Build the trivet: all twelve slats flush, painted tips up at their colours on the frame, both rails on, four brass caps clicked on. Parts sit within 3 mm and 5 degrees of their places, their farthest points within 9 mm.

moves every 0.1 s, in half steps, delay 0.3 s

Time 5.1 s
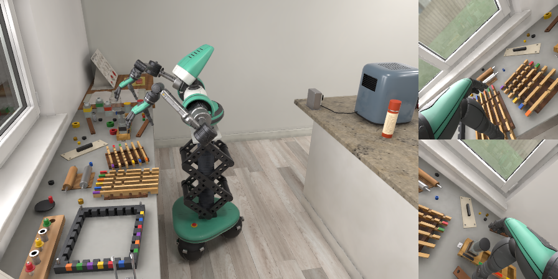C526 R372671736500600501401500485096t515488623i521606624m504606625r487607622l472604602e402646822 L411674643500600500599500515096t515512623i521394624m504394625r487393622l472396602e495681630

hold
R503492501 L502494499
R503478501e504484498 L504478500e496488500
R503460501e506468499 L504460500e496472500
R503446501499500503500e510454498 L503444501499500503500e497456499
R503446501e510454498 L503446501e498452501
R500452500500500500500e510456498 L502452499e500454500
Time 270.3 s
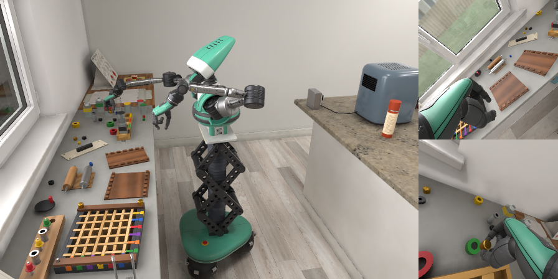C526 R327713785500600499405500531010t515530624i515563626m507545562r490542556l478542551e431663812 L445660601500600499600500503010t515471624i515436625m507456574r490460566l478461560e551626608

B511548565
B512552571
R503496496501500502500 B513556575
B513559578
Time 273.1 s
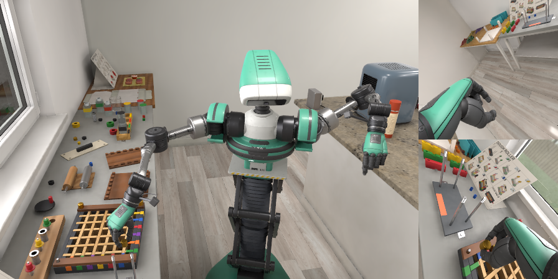C526 R424712473500600500433499426010t515530624i515563626m507545562r490542556l478542551e442663577 L640660508500600500538500593010t515471624i515436625m507456574r490460566l478461560e677626609

hold
hold
hold
R509512500500498500500
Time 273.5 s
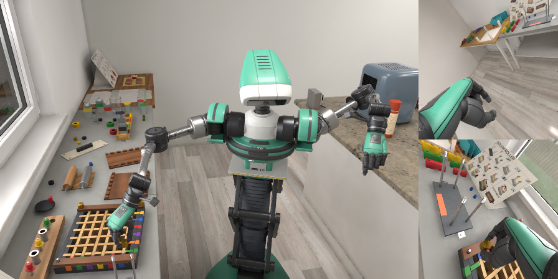C526 R424712472500600500433499426010t515530624i515563626m507545562r490542556l478542551e442663577 L641660507500600500538500593010t515471624i515436625m507456574r490460566l478461560e677626609

R519524498
R523532498500496500500
R521528497
R511518499
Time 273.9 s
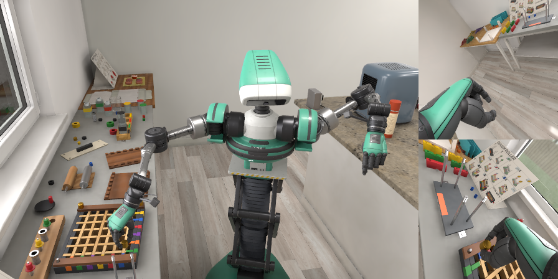C526 R425714473500600500434500425010t515530624i515563626m507545562r490542556l478542551e442663577 L640660508501600500538500593010t515471624i515436625m507456574r490460566l478461560e677626609

R504506500
hold
hold
hold
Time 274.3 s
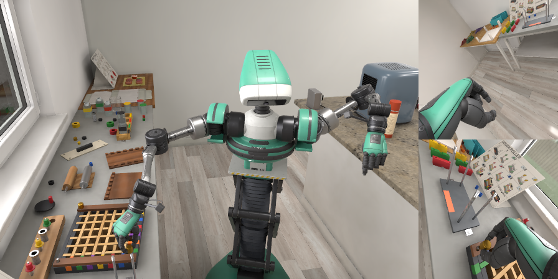C526 R429719472500600500435499424010t515530624i515563626m507545562r490542556l478542551e442665577 L640660508500600500538500593010t515471624i515436625m507456574r490460566l478461560e677626609

hold
hold
R503498501
hold
R500498500
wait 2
R502504499
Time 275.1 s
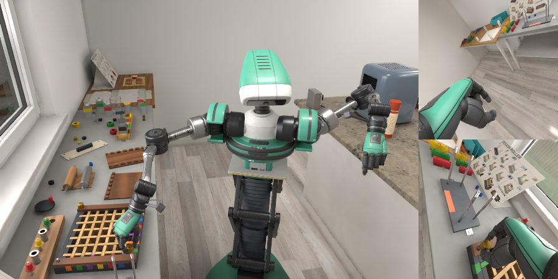C526 R429719472500600499435499424010t515530624i515563626m507545562r490542556l478542551e442665577 L640660508500600500538500593010t515471624i515436625m507456574r490460566l478461560e677626609

R504510498
R506512499
R504512500
R502510499
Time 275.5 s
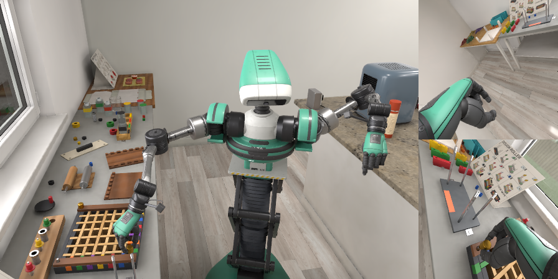C526 R429719472500600499435499424010t515530624i515563626m507545562r490542556l478542551e442665577 L640660508500600500538500593010t515471624i515436625m507456574r490460566l478461560e677626609

R497506499
R497504499
R496506502
R498512501
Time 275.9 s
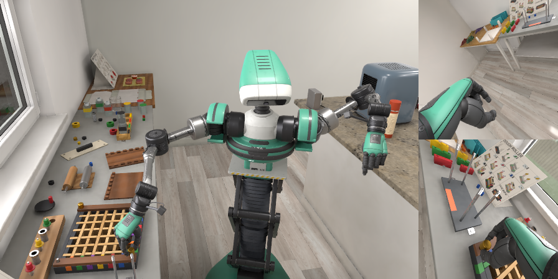C526 R430722472500600500435499424010t515530624i515563626m507545562r490542556l478542551e442666576 L640660508500600500538500593010t515471624i515436625m507456574r490460566l478461560e677626609

R500514500
R502510499
hold
hold
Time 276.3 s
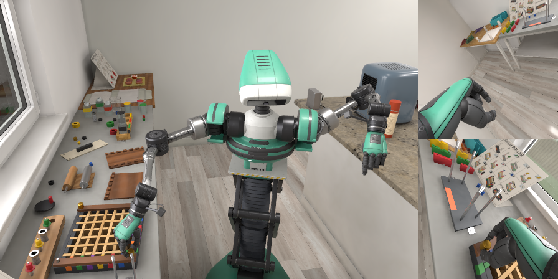C526 R429723472500600500435499424010t515530624i515563626m507545562r490542556l478542551e442667576 L640660508500600500538500593010t515471624i515436625m507456574r490460566l478461560e677626609

hold
R501500502t501504499i501496499
R500502500t500499500i500499500
Ri500501500
R500498500t500499500i500502500
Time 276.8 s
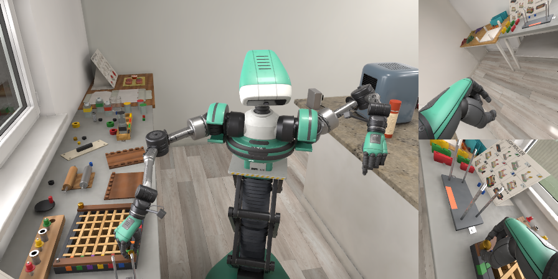C526 R429725472500600500435499424010t515530624i515563626m507545562r490542556l478542551e443667576 L640660508500600500538500593010t515471624i515436625m507456574r490460566l478461560e677626609

R501486502t500498500i500502500
R501472502t500497500i500503500
R500470504
R499474507t500499500i500503500m500499505r500498503l500500502
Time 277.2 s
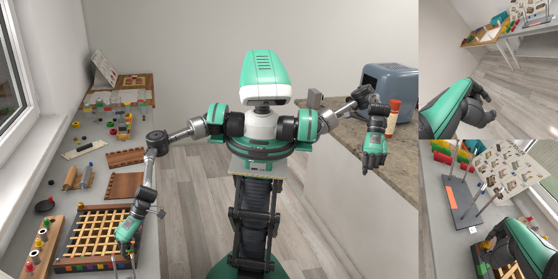C526 R429725472500600500435499424012t515528624i515565626m507545562r490542556l478542551e443667576 L640660508500600500538500593010t515471624i515436625m507456574r490460566l478461560e677626609

R501486506m500499506r500498506l501498505
Rm500500506r500500505l501496505
Rm500500503r500500503l501498505
Rm499500502r500500502l500500503
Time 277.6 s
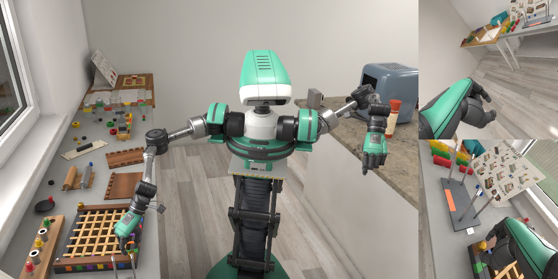C526 R429720473500600499435499424016t515525624i515568626m507545563r490541557l478542551e442665577 L640660508500600500538500593010t515471624i515436625m507456574r490460566l478461560e677626609

Rt500502500i500495499m499499505r500500504l500500503
Rt500504500i500493499r500500504
R498500501t500504500i500494500
Rt500504500i500496500
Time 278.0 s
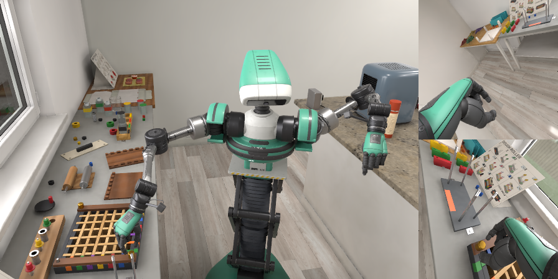C526 R429719473500600499435499424017t515525624i515569626m507544569r490540562l479539557e441665578 L640660508500600500538500593010t515471624i515436625m507456574r490460566l478461560e677626609

R500502500t500504500i500495500
R500502500i501495500
R500502500t500504500i501495500
R500502500t500504500i501495500
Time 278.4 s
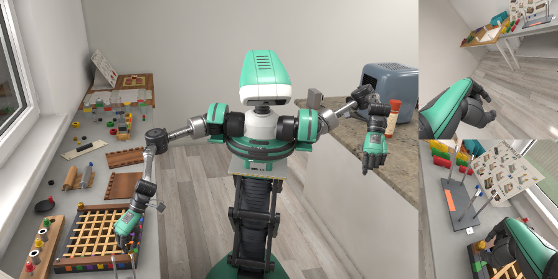C526 R429719473500600499435499424009t515530624i515563626m506543574r490540566l479539559e441665578 L640660508500600500538500593010t515471624i515436625m507456574r490460566l478461560e677626609

R500502500t500504500i500495500
R500504500t500504500i500495500
R500504500t499504500i500496499
R501508502t500504500
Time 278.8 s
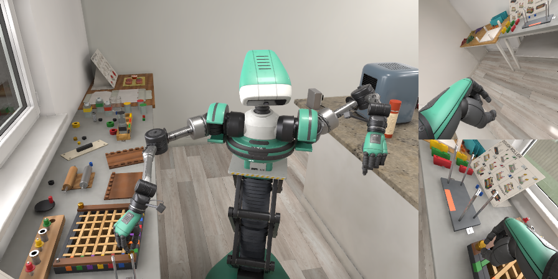C526 R429720473500600500435499424001t515534624i516556626m506543574r490540566l479539559e442665578 L640660508500600500538500593010t515471624i515436625m507456574r490460566l478461560e677626609

R501512502t500504500
R501516502t500504500i500498500
R502522504t500503499i500496499r500500499
R502526504t500505498i501495498m500500498r500500497l500501498
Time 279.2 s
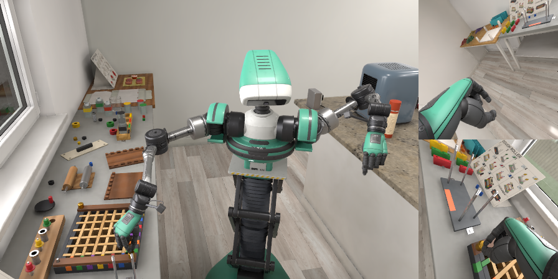C526 R429720473500600499435499424000t515539624i516552625m506543574r490540566l479539559e442666578 L640660508500600500538500593010t515471624i515436625m507456574r490460566l478461560e677626609

R502530504i501494498m500500497l501500497
R502534504m500500497r500500497l501500497
R504538505m500500497r500501497l500501498
R505542506
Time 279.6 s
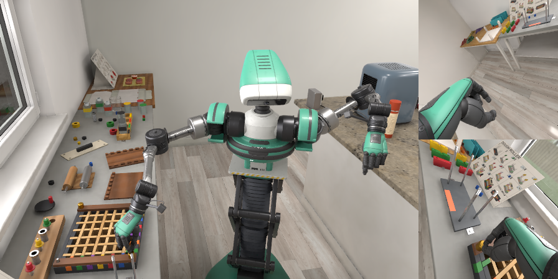C526 R429720473499600498435498424000t515541624i516553626m506543573r490540565l478539559e441666578 L641660508500600500538500593010t515471624i515436625m507456574r490460566l478461560e677626609

R505548506m500500498
R504552505i501493498l500500499
R496504495502500499500
R496504495502500499500
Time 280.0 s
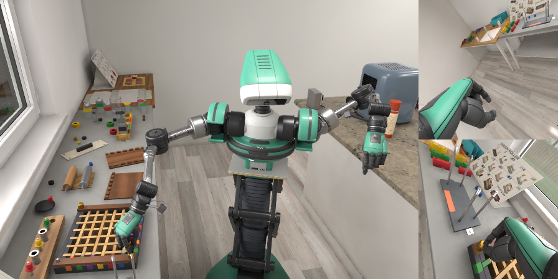C526 R429721473499600496434496425000t515541624i516553626m506544569r490541561l478540556e441666578 L641660508500600500538500593010t515471624i515436625m507456574r490460566l478461560e677626609

hold
hold
hold
Ri501496499
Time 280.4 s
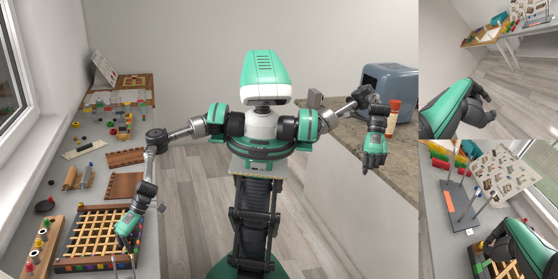C526 R429721472499600496434496425000t514540624i517551626m506543568r490541561l478540555e441666578 L640660508500600500538500593010t515471624i515436625m507456574r490460566l478461560e677626609

R499502498t501505499
R499484498502500499500t501500500i500502500m500500501r500500501l501500501
R495466503504502498500t500490500i498516502m500500504r500499503l500500502
R467456524502518495500t500483500i498520500m500500506r500499505
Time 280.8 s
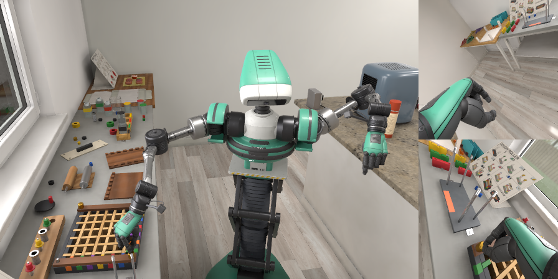C526 R429721472499600496434496425000t514540624i517551625m506543568r490541561l478540555e441666578 L641660508500600500537500593010t515471624i515436625m507456574r490460566l478461560e677626609

R436466552498538492500t500484500i498521500r500499503l500500502
R415480569493550490500i499514499r500500502
R407492575489554490500i500505499l500500502
R405500575488554493500i500500499
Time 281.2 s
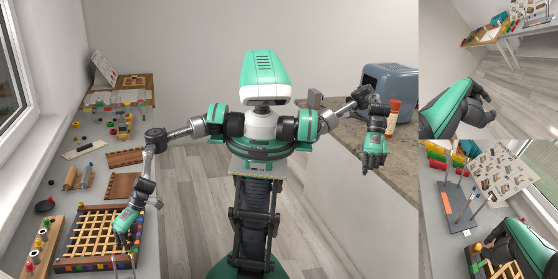C526 R426716474500600498431499428006t515531624i516562628m506543572r490540564l478540556e441664579 L640660507500600500537500593010t515471624i515436625m507456574r490460566l478461560e677626609

R410502573489552494500
R425502562489546496500l501499501
R443500549492536497500
R470498525496518500500
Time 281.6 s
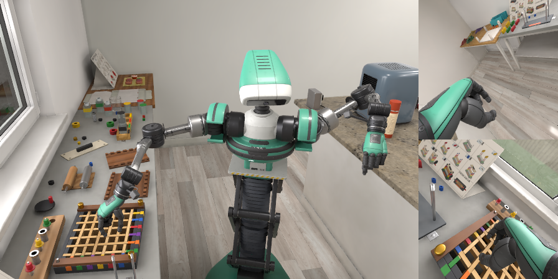C526 R408713489505599489409500459022t515521624i515573626m506543574r490540566l478540559e436663590 L640660508500600500538500593010t515471624i515436625m507456574r490460566l478461560e677626609

R489498510498506501500
R500500500
hold
hold
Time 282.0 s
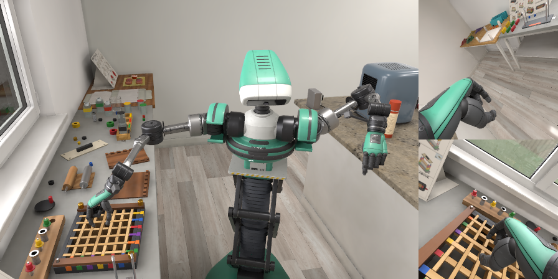C526 R395713499503598482401500483022t515521624i515572625m506543574r490540566l479539560e434663596 L640660508500600500538500593010t515471624i515436625m507456574r490460566l478461560e677626609

hold
B500499499
B498496498
B495493495
B493488492
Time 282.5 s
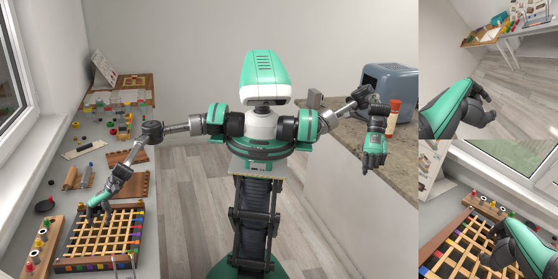C526 R395713499503598482401500484022t515521624i515572625m506543574r490540566l479539560e434663596 L640660508500600500538500593010t515471624i515436625m507456574r490460566l478461560e677626609

B491484489
B488480487
B486477485
B484474483
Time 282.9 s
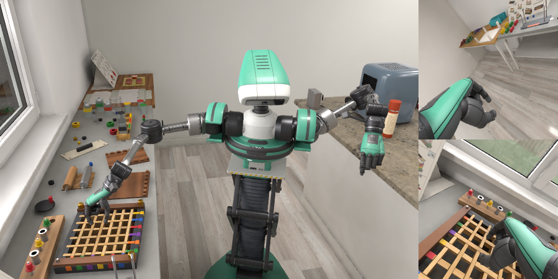C526 R392713503502598482401500485022t515521624i515572625m506543574r490540566l479539560e432663600 L637660508500600500539500592010t515471624i515436625m507456574r490460566l478461560e674626609

B482471481
B480468478
B479465476
B477462475
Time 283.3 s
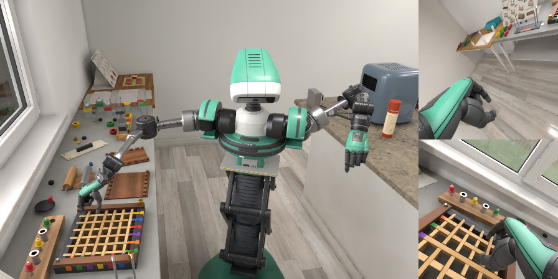C526 R379713518502598482401500489022t515521624i515572625m506543574r490540566l479539560e424663613 L624660513500600500543500590010t515471624i515436625m507456574r490460566l478461560e666626612

B476460474
B474459472
B473458471
B473456470
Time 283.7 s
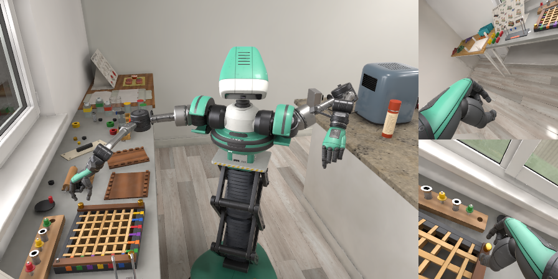C526 R362713542500598482400500496022t515521624i515572625m506543574r490540566l479539560e412663634 L606660521500600500549500587010t515471624i515436625m507456574r490460566l478461560e654626617

B473455470
B472455470
B472455470
B472456470
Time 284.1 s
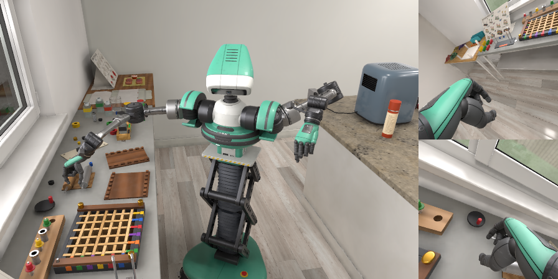C526 R342713574499598482400500504022t515521624i515572625m506543574r490540566l479539560e400663662 L584660532500600500556500583010t515471624i515436625m507456574r490460566l478461560e640626623

L503500501 B473456470
B474457471
B475459472
B475461474
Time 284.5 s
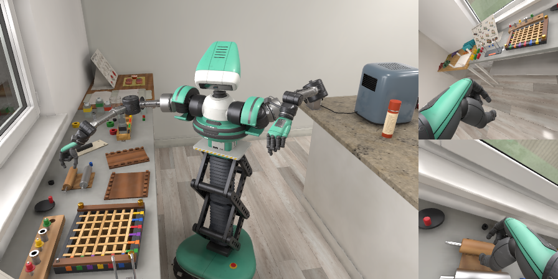C526 R324713609498598482401500513022t515521624i515572625m506543574r490540566l479539560e390663691 L561660546501600500563500578010t515471624i515436625m507456574r490460566l478461560e625626632

B477462475
B479465477
B480468478
B482471480
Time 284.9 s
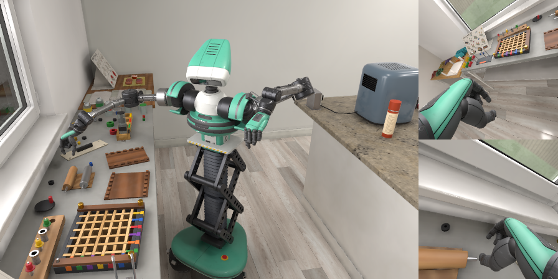C526 R310713643496598482402500521022t515521624i515572625m506543574r490540566l479539560e383663719 L541660561501600500569500572010t515471624i515436625m507456574r490460566l478461560e613626641

B484473482
B486477485
B488481487
B491485490
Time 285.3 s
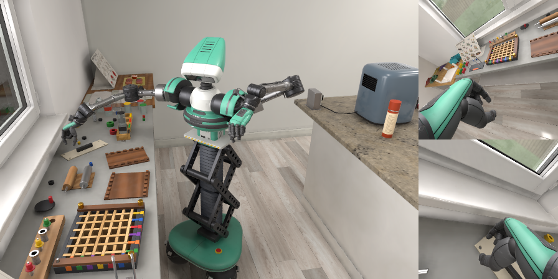C526 R302713671495598482404500527022t515521624i515572625m506543574r490540566l479539560e379663742 L527660574501600500574500568010t515471624i515436625m507456574r490460566l478461560e603626649

B493488492
B496492495
hold
hold
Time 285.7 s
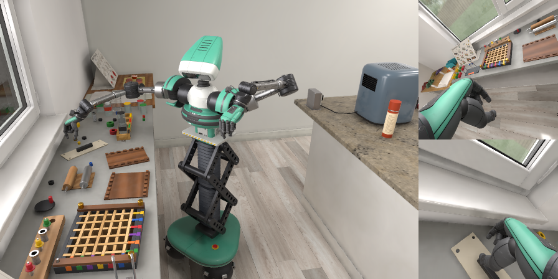C526 R297713688494598482405500531022t515521624i515572625m506543574r490540566l479539560e377663756 L518660582501600500576500565010t515471624i515436625m507456574r490460566l478461560e598626654

hold
hold
hold
hold
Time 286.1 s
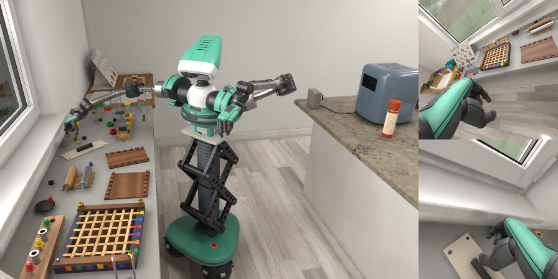C526 R296713691494598482405500532022t515521624i515572625m506543574r490540566l479539560e377663759 L516660584501600500577500564010t515471624i515436625m507456574r490460566l478461560e596626655

hold
hold
hold
R490500531496516502500
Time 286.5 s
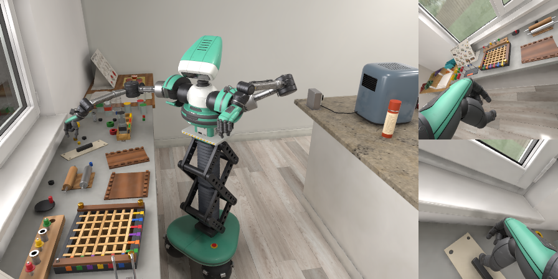C526 R296713691494598483405500532022t515521624i515572625m506543574r490540566l479539560e377663759 L517660583500600500577500564010t515471624i515436625m507456574r490460566l478461560e596626655

R477500568493532503500
R466500602491546504500
R460500618489556505500
R457502626488560508500
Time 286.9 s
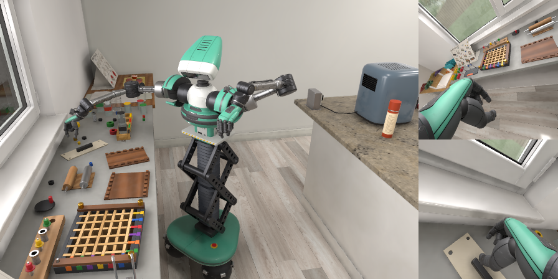C526 R296713693493598482407500536022t515521624i515572625m506543574r490540566l479539560e377663760 L516660583500600500577500564010t515471624i515436625m507456574r490460566l478461560e596626655

R459508621489558510500
R467532599493548508500
R475558574496536506500
R486574542498522505500
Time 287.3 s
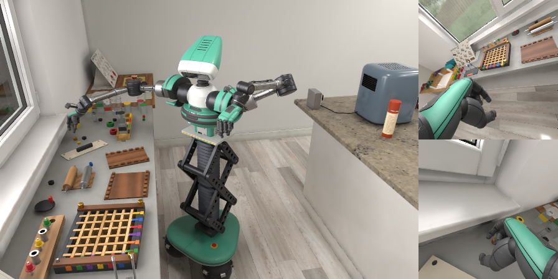C526 R287713716481596479426500568022t515521624i515572625m506543574r490540566l479539560e379663766 L516660583500600500577500564010t515471624i515436625m507456574r490460566l478461560e596626655

R494570516
R499544503
hold
hold
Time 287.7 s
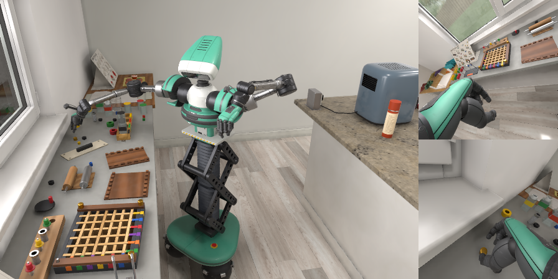C526 R281723733471594482448500585022t515521624i515572625m506543574r490540566l479539560e379665766 L516660583500600500577500564010t515471624i515436625m507456574r490460566l478461560e596626655

hold
hold
R504512505
R509524509
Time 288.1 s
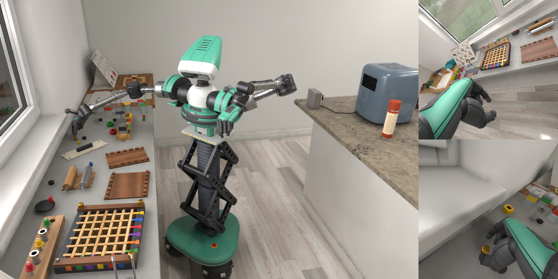C526 R281729733470594482448500586022t515521624i515572625m506543574r490540566l479539560e379666765 L516660583500600500577500564010t515471624i515436625m507456574r490460566l478461560e596626655

R509528509
R504524505
R500520500
R499518498
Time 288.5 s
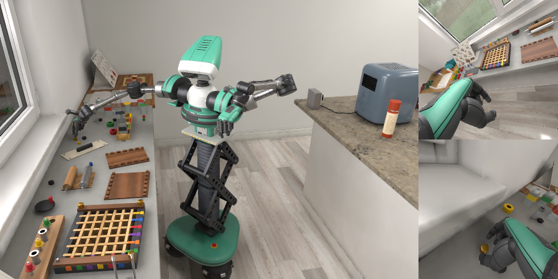C526 R282731734470594482448500586022t515521624i515572625m506543574r490540566l479539560e380667766 L516660583500600500577500564010t515471624i515436625m507456574r490460566l478461560e596626655

hold
R500504500
hold
hold
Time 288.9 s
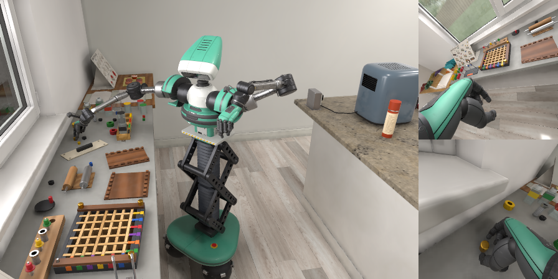C526 R282736734470594482448500585022t515521624i515572625m506543574r490540566l479539560e380668766 L516660583500600500577500564010t515471624i515436625m507456574r490460566l478461560e596626655

Rt501503500i500497500
R500498500t501505500i500495500
Rt500505500
Rt500505500i500495500
Rt500504500i500495500
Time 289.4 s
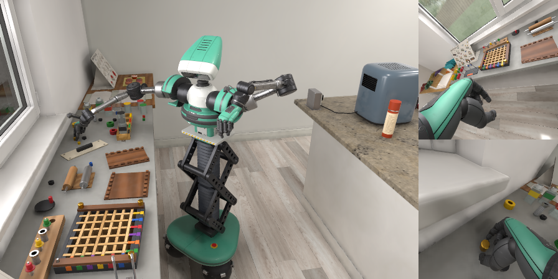C526 R282737734470594482448500585020t515523624i515571625m506543574r490540566l479539560e379668765 L516660583500600500577500564010t515471624i515436625m507456574r490460566l478461560e596626655

Rt500504500i500495500
Rt500504500i500495500
Rt500501499i500498499
Rt500505498i500494498m500500499r500500499l500500499
